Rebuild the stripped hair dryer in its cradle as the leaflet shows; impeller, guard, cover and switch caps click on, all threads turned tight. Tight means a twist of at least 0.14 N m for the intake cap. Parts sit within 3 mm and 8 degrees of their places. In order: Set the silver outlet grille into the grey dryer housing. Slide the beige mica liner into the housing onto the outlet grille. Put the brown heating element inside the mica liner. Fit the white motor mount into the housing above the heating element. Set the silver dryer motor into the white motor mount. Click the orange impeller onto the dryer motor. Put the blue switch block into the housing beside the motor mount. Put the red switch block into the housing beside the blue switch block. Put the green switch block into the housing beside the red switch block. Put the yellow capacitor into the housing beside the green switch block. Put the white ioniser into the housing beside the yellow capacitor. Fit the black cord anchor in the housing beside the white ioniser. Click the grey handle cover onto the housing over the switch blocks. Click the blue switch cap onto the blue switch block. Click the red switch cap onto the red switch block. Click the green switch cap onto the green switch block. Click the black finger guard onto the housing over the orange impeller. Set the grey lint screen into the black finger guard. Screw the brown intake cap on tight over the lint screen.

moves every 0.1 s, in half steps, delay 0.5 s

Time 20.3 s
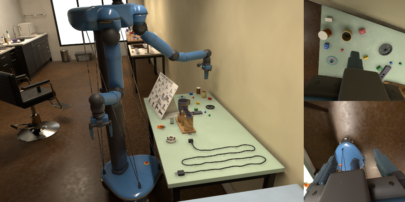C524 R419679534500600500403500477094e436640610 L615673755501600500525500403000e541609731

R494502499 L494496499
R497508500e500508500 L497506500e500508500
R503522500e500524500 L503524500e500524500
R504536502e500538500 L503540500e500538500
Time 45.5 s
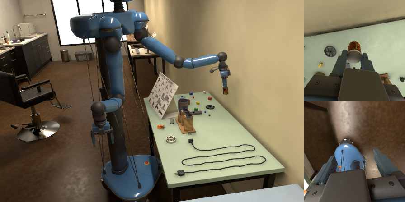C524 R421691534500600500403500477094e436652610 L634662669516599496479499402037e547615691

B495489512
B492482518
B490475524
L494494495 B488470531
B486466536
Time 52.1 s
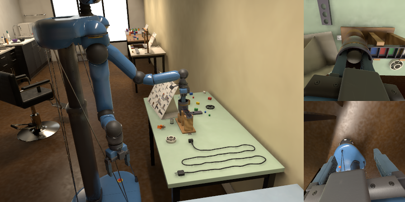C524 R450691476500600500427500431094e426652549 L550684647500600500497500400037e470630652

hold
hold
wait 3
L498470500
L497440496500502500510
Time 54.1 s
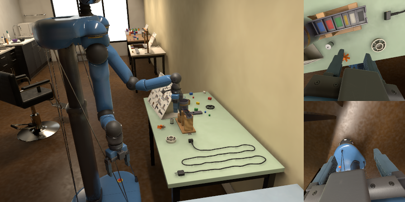C524 R450691476500600500427500431094e426652549 L532684607501600500468500405052e458636637

L484576464500512500500
L493544483
hold
hold
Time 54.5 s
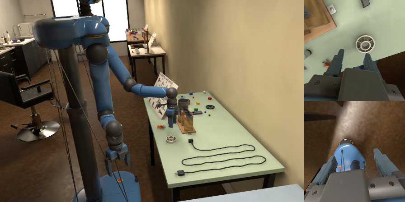C524 R450691476500600500427500431094e426652549 L525700590501600500453500412052e455636631

hold
hold
hold
L502500500
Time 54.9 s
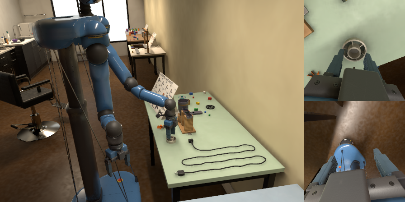C524 R450691476500600500427500431094e426652549 L522713583500600500447500415052e457633625

hold
L502500500
hold
hold
hold
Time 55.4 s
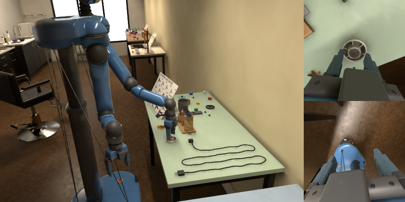C524 R450691476500600500427500431094e426652549 L522713583500600500447500415052e457633625

L498516500
L498530500500500502460
L500522500500500502460
L502506500500500500460
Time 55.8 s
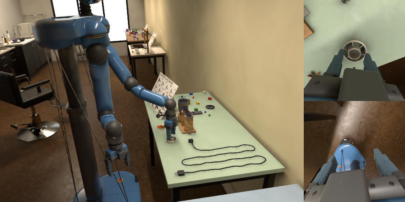C524 R450691476500600500427500431094e426652549 L522713583500600500447500415052e458633625

hold
hold
L498498500500500500460
hold
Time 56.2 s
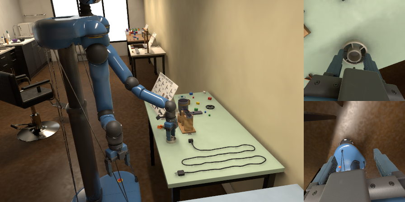C524 R450691476500600500427500431094e426652549 L522717583499600500447500415052e459631624

hold
L500496500
L500472500
L500450500
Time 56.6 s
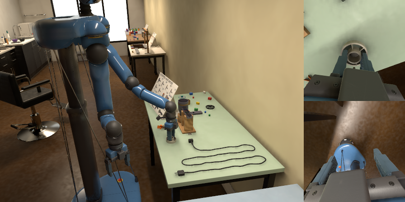C524 R450691476500600500427500431094e426652549 L522717583500600500447500415034e460631624

L500460500
L498486500500500500500
hold
hold
L509474519500496498500
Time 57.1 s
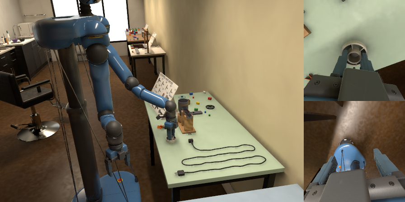C524 R450691476500600500427500431094e426652549 L522715583500600500447500415034e458632625

L518444540497492496500
L524426561497488496500
L528418575498482498500
L531416582498478498500
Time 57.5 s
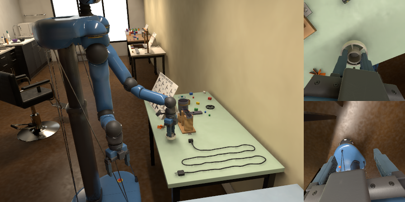C524 R450691476500600500427500431094e426652549 L522710583500600500447500415034e457633626

L535416584500476498500
L537420583499474496500
L537422585499474496500
L538428591500474498500
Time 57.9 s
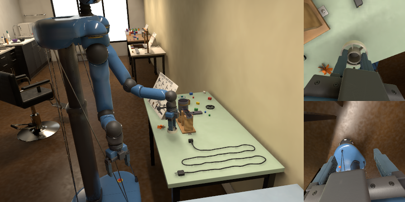C524 R450691476500600500427500431094e426652549 L526697593503600499454500411034e455637633

L543436597501474496500
L548452602501476496500
L548472602500480498500
L545496594500484498500
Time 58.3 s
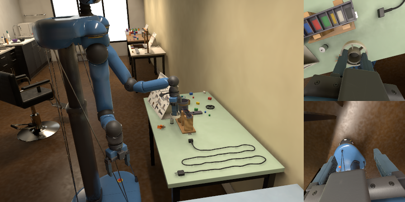C524 R450691476500600500427500431094e426652549 L534679611506600497471499404034e458637640

L536514577502488498500
L521512543
hold
L500498498
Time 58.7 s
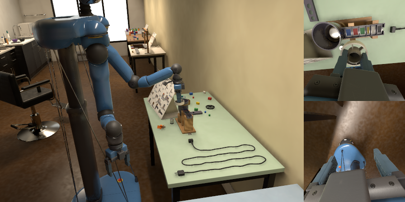C524 R450691476500600500427500431094e426652549 L544667633508600499490499401034e465633648

hold
hold
hold
L500508502
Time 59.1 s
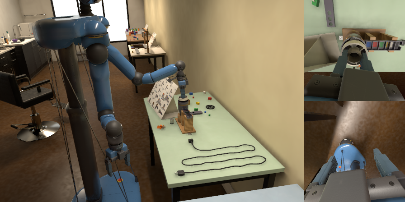C524 R451691476500600500427500431094e426652549 L550668647509600499497500400034e468631652

L502512500
L502512500
L500508498
L496506501
